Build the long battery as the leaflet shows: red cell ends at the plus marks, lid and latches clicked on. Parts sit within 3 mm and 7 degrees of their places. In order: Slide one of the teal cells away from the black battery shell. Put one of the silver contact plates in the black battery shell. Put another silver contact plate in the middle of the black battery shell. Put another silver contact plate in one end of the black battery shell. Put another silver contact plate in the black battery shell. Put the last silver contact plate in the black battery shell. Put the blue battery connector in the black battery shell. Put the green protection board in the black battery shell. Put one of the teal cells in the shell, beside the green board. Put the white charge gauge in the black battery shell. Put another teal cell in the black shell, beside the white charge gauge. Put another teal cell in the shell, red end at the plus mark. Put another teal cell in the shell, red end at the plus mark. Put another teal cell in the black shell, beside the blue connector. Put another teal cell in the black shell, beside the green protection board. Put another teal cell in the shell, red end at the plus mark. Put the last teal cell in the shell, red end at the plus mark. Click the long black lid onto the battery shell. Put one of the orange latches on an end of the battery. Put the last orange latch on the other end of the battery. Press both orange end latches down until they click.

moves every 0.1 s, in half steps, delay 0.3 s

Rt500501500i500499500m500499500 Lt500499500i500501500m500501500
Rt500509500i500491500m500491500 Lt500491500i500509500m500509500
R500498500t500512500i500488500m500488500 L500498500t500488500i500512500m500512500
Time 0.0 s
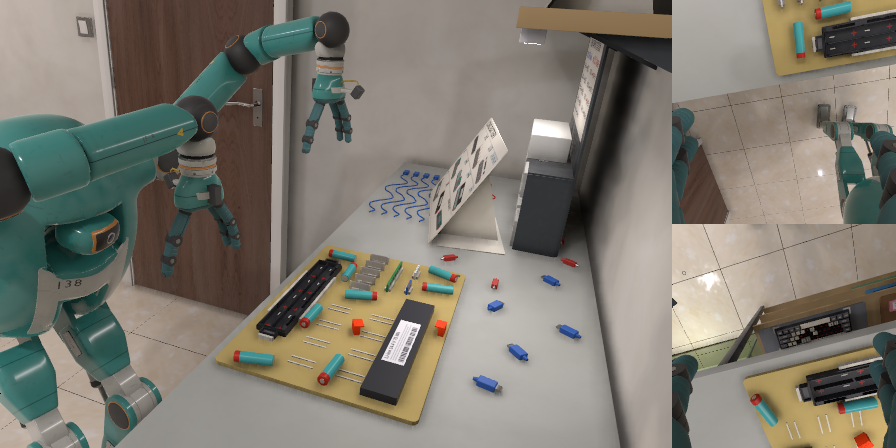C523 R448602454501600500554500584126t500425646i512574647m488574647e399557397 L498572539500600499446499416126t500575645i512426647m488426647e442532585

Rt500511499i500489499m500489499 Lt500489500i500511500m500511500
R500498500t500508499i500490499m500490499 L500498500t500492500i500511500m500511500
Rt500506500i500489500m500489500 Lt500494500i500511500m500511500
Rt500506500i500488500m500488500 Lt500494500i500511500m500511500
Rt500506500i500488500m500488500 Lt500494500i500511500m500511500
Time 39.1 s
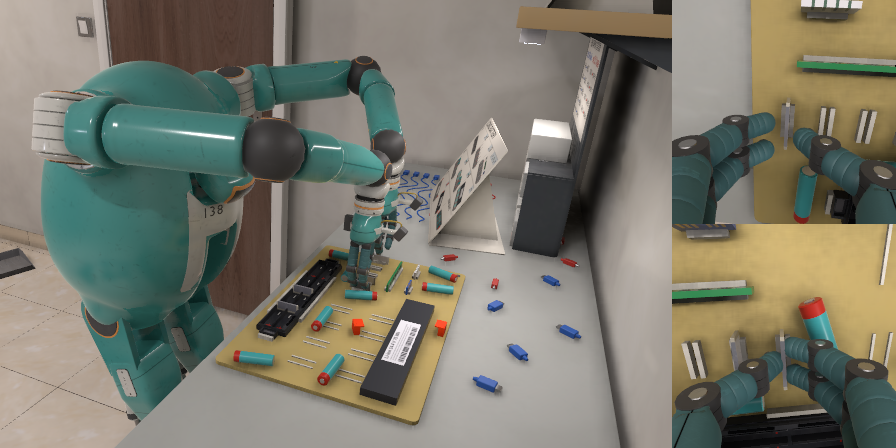C523 R521628488499600493466493406000t500492645i512507646m488507646e480549432 L532626521504600509465509407013t500516645i512485646m488485646e517540585

R457480456
R436484436
R424490423
R420496420e454476413
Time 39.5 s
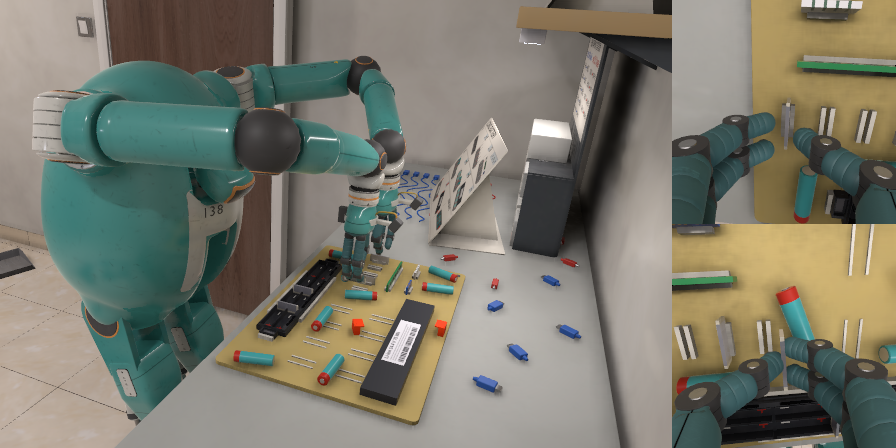C523 R515623482500600493466493406000t500492645i512507646m488507646e478545424 L532626521504600508465509407013t500516645i512485646m488485646e517540585

R420502420e449480416
R420504420e443486418
R424510423e442494423
R430510430501500502500e441494432
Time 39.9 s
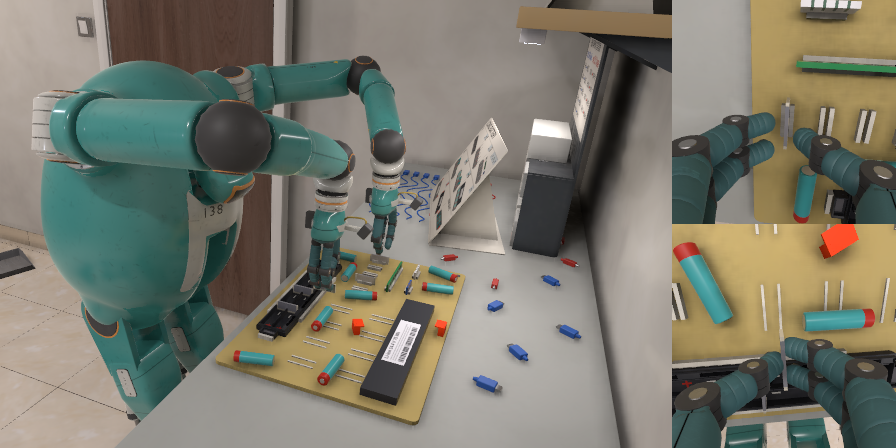C523 R499621465500600493466494406000t500492645i512507646m488507646e468539405 L532625521504600508465509407013t500516645i512485646m488485646e516540585

R440514441
R457516458
R475514477
R490508491499500503500
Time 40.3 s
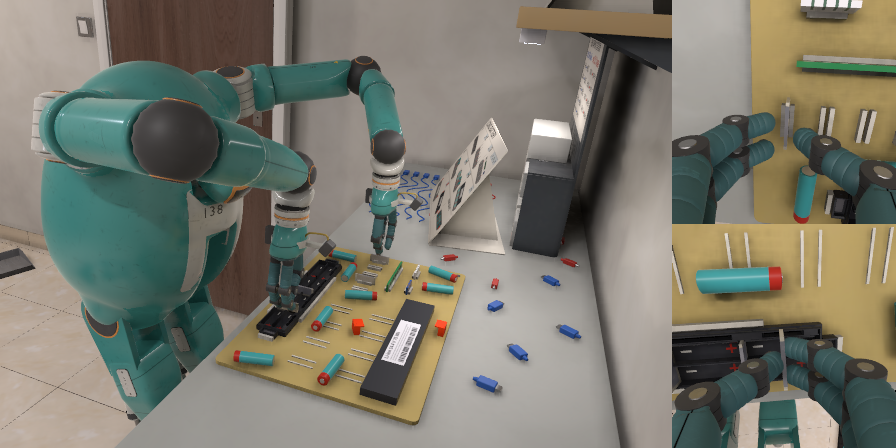C523 R484624450500600494466494406000t500492645i512507646m488507646e456538390 L532626521504600509465509407013t500516645i512485646m488485646e517540585

hold
hold
hold
R501504497500502500500 L500510500501500502500
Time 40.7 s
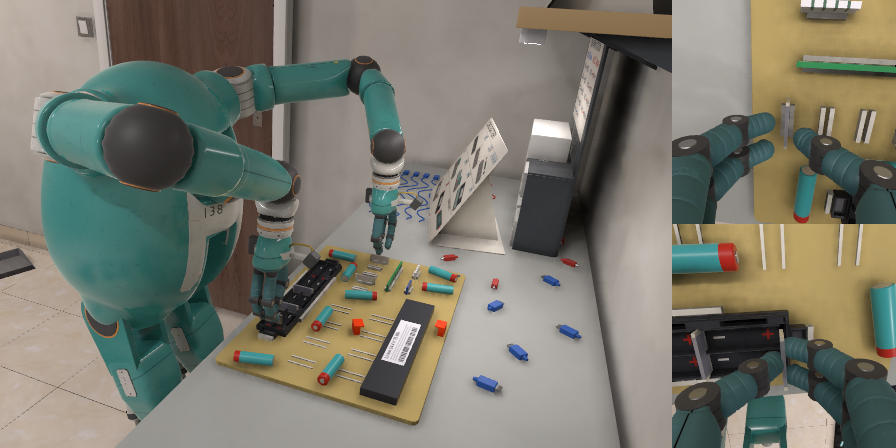C523 R480626447499600493466493406000t500492645i512507646m488507646e453539387 L532626521504600509465509407013t500516645i512485646m488485646e517540585

R502508495502504499500 L500520500
R501508496 L500526500
R501506497 L500522500t500497500i500504500m500504500
R500508500 L500516500t500496500
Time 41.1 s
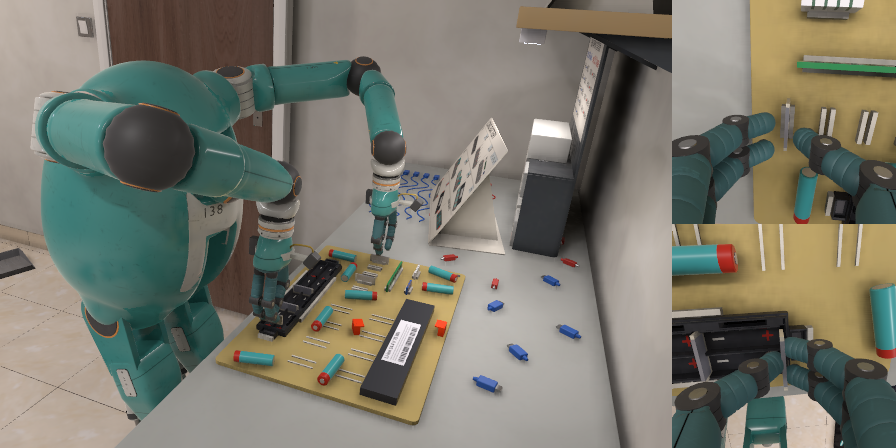C523 R481626446499600494465494407000t500492645i512507646m488507646e453540387 L532628521503600509465509407013t500516645i512485646m488485646e517541584

R501510502 L500510500500498500500t500496500i500504500m500504500
R500508500 L500506500t500496500i500505500m500505500
R500506500 Lt500496500
Lt500496500i500505500m500505500
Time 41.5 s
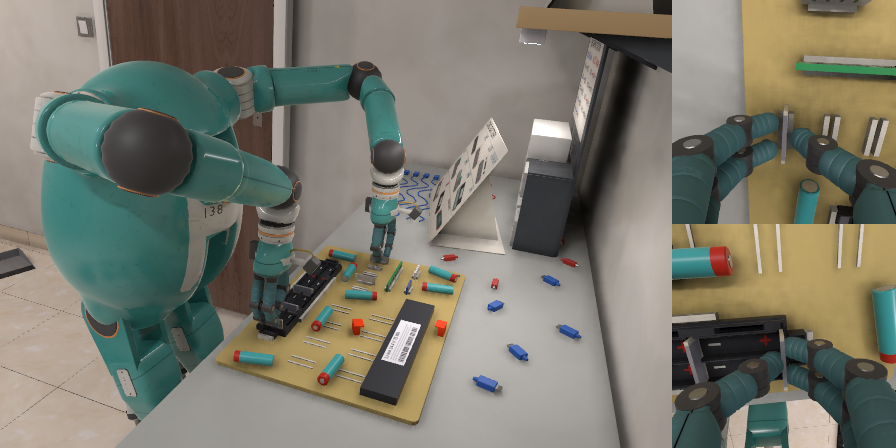C523 R481628446499600494465494407000t500492645i512507646m488507646e453541387 L532631521503600509466509407006t500512645i512489646m488489646e517543584

Lt500500501i500502500m500502500
Lt500495498i500504498m500504498
Lt500489494i500508496m500508496
Rt500511495i500491496m500491496 Lt500484491i500511494m500511494
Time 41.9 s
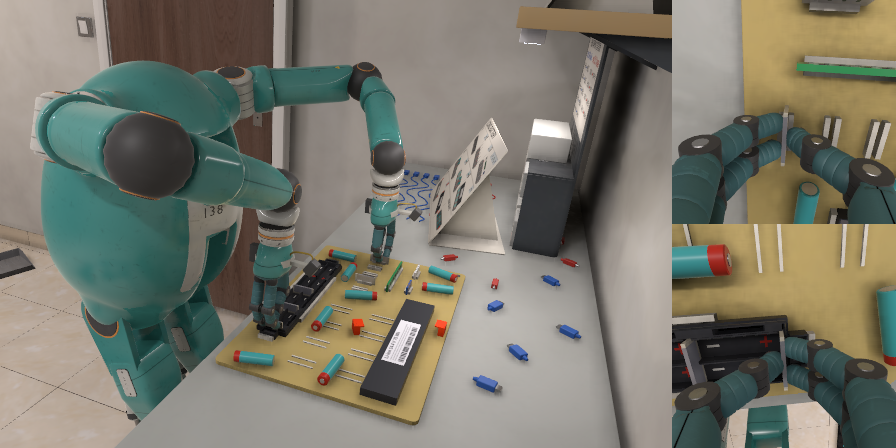C523 R481629446499600494465494407000t500492645i512507646m488507646e453541387 L532632521503600509466509406000t500510646i512492647m488492647e518543584

Rt500504499i500497499m500497499 L500492500t500486492i500510495m500510495
Rt500499500i500501500m500501500 L500484500t500486493i500511495m500511495
R501500502t500498500i500502500m500502500 L497476497
R501498502t500500499i500499500m500499500 L492472495
